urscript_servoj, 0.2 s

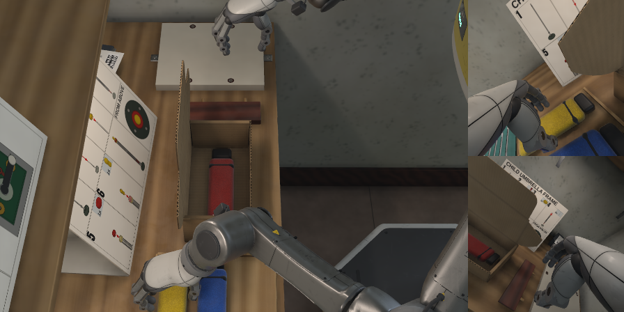R joints 8 37 -27 136 13 -93 45, 499 -254 928, 0 0 -100, 100 1 0, 58, tips 13 14 134, 25 88 135, 6 88 135, -11 89 131. L joints 22 37 -43 97 15 -64 51, 631 253 778, -5 0 -100, -100 -1 5, 59, tips 12 -13 134, 25 -88 135, 6 -88 135, -11 -89 131. Torso joints 794. Base. Camera 500 921 1993, 1 -63 -77, -100 -1 -1
servoj([0.1390, 0.6402, -0.4787, 2.3710, 0.2202, -1.6151, 0.7821]) # right
rq_move(112) # right
set_thumb([0.013, 0.014, 0.134]) # right
set_index([0.025, 0.088, 0.135]) # right
set_middle([0.006, 0.088, 0.135]) # right
set_ring([-0.011, 0.089, 0.131]) # right
servoj([0.3809, 0.6385, -0.7426, 1.6860, 0.2705, -1.1177, 0.8892]) # left
rq_move(110) # left
set_thumb([0.012, -0.013, 0.134]) # left
set_index([0.025, -0.088, 0.135]) # left
set_middle([0.006, -0.088, 0.135]) # left
set_ring([-0.011, -0.089, 0.131]) # left
set_torso([0.794])
set_base([0.000, 0.000, 0.0000])

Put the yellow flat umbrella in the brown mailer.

servoj([0.1401, 0.6405, -0.4780, 2.3724, 0.2215, -1.6171, 0.7825]) # right
rq_move(111) # right
set_thumb([0.013, 0.013, 0.134]) # right
set_index([0.025, 0.089, 0.135]) # right
servoj([0.3815, 0.6287, -0.7631, 1.6455, 0.2551, -1.0809, 0.9013]) # left
set_middle([0.006, -0.089, 0.135]) # left
set_ring([-0.011, -0.088, 0.131]) # left
